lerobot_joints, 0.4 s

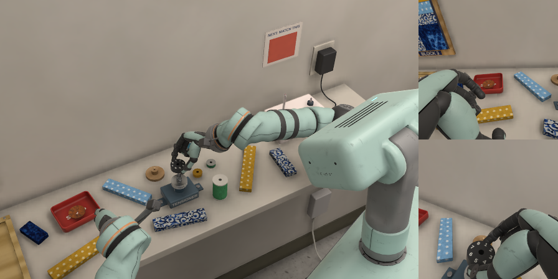R joints 64 47 -44 114 66 -93 128, 558 -71 113, 18 53 -83, 94 -33 0, 20, tips 13 16 104, 13 61 105, 5 37 56. L joints 44 49 -18 127 77 -100 112, 505 143 133, 13 -56 -82, -98 -22 0, 31, tips 12 -10 91, 13 -69 91, 5 -36 62. Torso joints 224. Camera -55 514 974, 49 -55 -68, -75 -66 0
{"right_j1.pos": 63.6, "right_j2.pos": 46.9, "right_j3.pos": -44.1, "right_j4.pos": 114.4, "right_j5.pos": 65.7, "right_j6.pos": -92.9, "right_j7.pos": 128.1, "right_grip.pos": 25, "right_thumb_x.pos": 13.0, "right_thumb_y.pos": 16.5, "right_thumb_z.pos": 104.0, "right_index_x.pos": 12.8, "right_index_y.pos": 60.9, "right_index_z.pos": 105.4, "right_middle_x.pos": 5.4, "right_middle_y.pos": 37.4, "right_middle_z.pos": 55.5, "left_j1.pos": 44.2, "left_j2.pos": 48.8, "left_j3.pos": -17.9, "left_j4.pos": 126.9, "left_j5.pos": 77.1, "left_j6.pos": -100.3, "left_j7.pos": 111.5, "left_grip.pos": 38, "left_thumb_x.pos": 12.5, "left_thumb_y.pos": -9.6, "left_thumb_z.pos": 90.8, "left_index_x.pos": 12.8, "left_index_y.pos": -69.3, "left_index_z.pos": 91.2, "left_middle_x.pos": 5.2, "left_middle_y.pos": -36.4, "left_middle_z.pos": 62.0, "t1.pos": 224.3}

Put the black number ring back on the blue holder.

{"right_j1.pos": 63.0, "right_j2.pos": 46.8, "right_j3.pos": -44.3, "right_j4.pos": 114.3, "right_j5.pos": 64.8, "right_j6.pos": -92.4, "right_j7.pos": 127.8, "right_grip.pos": 6, "right_thumb_x.pos": 13.1, "right_thumb_y.pos": 21.7, "right_thumb_z.pos": 103.3, "right_index_x.pos": 12.9, "right_index_y.pos": 56.4, "right_index_z.pos": 104.2, "right_middle_x.pos": 5.5, "right_middle_y.pos": 37.4, "right_middle_z.pos": 55.7, "left_j1.pos": 44.2, "left_j2.pos": 48.8, "left_j3.pos": -17.9, "left_j4.pos": 126.9, "left_j5.pos": 77.1, "left_j6.pos": -100.3, "left_j7.pos": 111.5, "left_grip.pos": 38, "left_thumb_x.pos": 12.4, "left_thumb_y.pos": -9.5, "left_thumb_z.pos": 90.8, "left_index_x.pos": 12.5, "left_index_y.pos": -69.9, "left_index_z.pos": 90.9, "left_middle_x.pos": 5.3, "left_middle_y.pos": -36.5, "left_middle_z.pos": 61.5, "t1.pos": 224.3}
